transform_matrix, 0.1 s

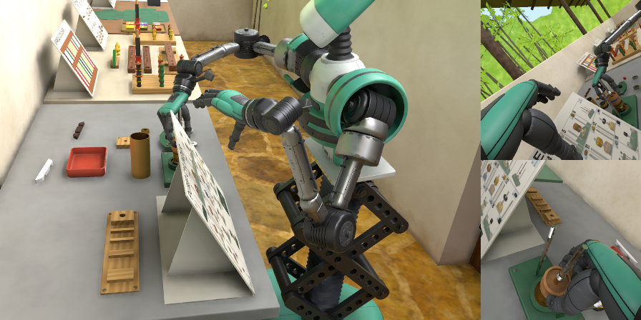R 477 -109 937, -17 24 -96, 78 62 1, 33, tips 15 14 124, 15 78 126, 6 44 63, -9 43 57, -22 42 52. L 410 206 1118, 31 -52 -80, -41 69 -60, 96, tips 15 12 123, 21 -106 124, 4 -106 125, -13 -107 122, -28 -104 102. Base. Camera 578 1174 1536, -20 -86 -46, -98 19 7
right matrix: -0.599 0.782 -0.174 0.477 0.745 0.623 0.238 -0.109 0.294 0.013 -0.956 0.937; gripper: 0.033; thumb: 0.015 0.014 0.124; index: 0.015 0.078 0.126; middle: 0.006 0.044 0.063; ring: -0.009 0.043 0.057; little: -0.022 0.042 0.052
left matrix: -0.858 -0.410 0.308 0.410 -0.513 0.686 -0.517 0.206 0.001 -0.602 -0.799 1.118; gripper: 0.096; thumb: 0.015 0.012 0.123; index: 0.021 -0.106 0.124; middle: 0.004 -0.106 0.125; ring: -0.013 -0.107 0.122; little: -0.028 -0.104 0.102
base: 0.000 0.000 0.000

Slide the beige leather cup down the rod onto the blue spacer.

right matrix: -0.599 0.782 -0.173 0.476 0.745 0.623 0.238 -0.108 0.294 0.014 -0.956 0.937; gripper: 0.043; thumb: 0.015 0.007 0.124; index: 0.015 0.086 0.126; middle: 0.006 0.044 0.069; ring: -0.010 0.042 0.061; little: -0.021 0.041 0.055
